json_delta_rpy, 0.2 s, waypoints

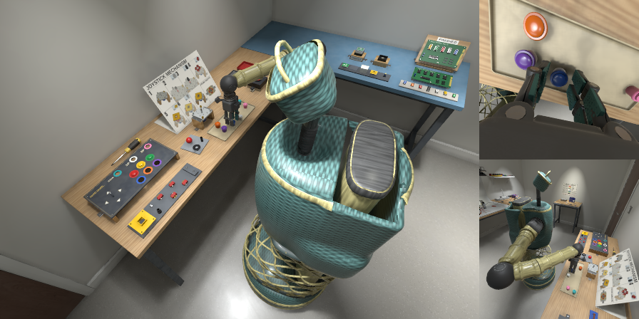R 492 -396 45, 0 1 -100, -15 -99 -1, 43. Base. Camera 28 513 980, 27 -55 -79, -93 -37 -5

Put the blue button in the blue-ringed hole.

{"arm": {"position": {"x": 0.0, "y": 0.1, "z": -4.4}, "rotation": {"roll": 0.0, "pitch": -0.1, "yaw": 0.0}}}
